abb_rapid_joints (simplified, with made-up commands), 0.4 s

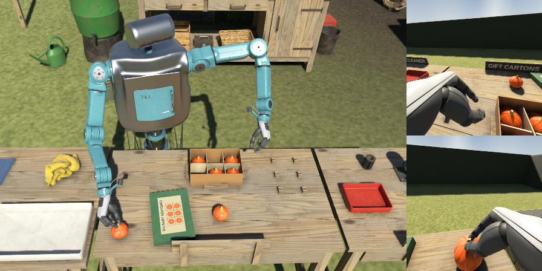R joints 29 16 -13 75 8 -46 68, 641 -264 74, 41 45 -79, 74 -67 0, 0, tips 15 36 125, 16 55 126, 7 43 72. L joints -10 103 -31 105 54 10 86, 422 439 168, 21 -58 -79, -94 -34 0, 10, tips 15 -29 124, 15 -65 126, 6 -43 74. Torso joints 368. Base. Camera 1596 -158 1468, -70 20 -69, 25 97 2
T_ROB_R: MoveAbsJ [29.4,16.3,-13.1,74.8,8.2,-46.4,67.6], v10, fine, tool0;
T_ROB_R: g_MoveTo 0.0;
T_ROB_R: Set_thumb [14.9,35.5,124.8];
T_ROB_R: Set_index [16.2,55.4,126.0];
T_ROB_R: Set_middle [6.6,43.3,71.6];
T_ROB_L: MoveAbsJ [-9.5,103.4,-31.3,104.8,53.7,10.3,86.4], v10, fine, tool0;
T_ROB_L: g_MoveTo 9.9;
T_ROB_L: Set_thumb [14.9,-29.2,124.0];
T_ROB_L: Set_index [14.9,-64.7,125.8];
T_ROB_L: Set_middle [6.0,-43.4,73.9];
Set_torso [368.4];
Set_base [0.0,0.0,0.0];

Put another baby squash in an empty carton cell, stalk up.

T_ROB_R: MoveAbsJ [30.7,17.5,-12.1,82.2,9.5,-54.8,67.3], v150, fine, tool0;
T_ROB_R: g_MoveTo 0.1;
T_ROB_R: Set_thumb [15.8,40.4,122.7];
T_ROB_R: Set_index [17.4,50.2,124.0];
T_ROB_R: Set_middle [6.6,43.8,67.6];
T_ROB_L: g_MoveTo 10.0;
T_ROB_L: Set_thumb [14.8,-29.3,124.0];
T_ROB_L: Set_index [14.8,-64.5,125.8];
T_ROB_L: Set_middle [5.9,-43.6,73.6];
Set_base [0.0,0.3,0.0];
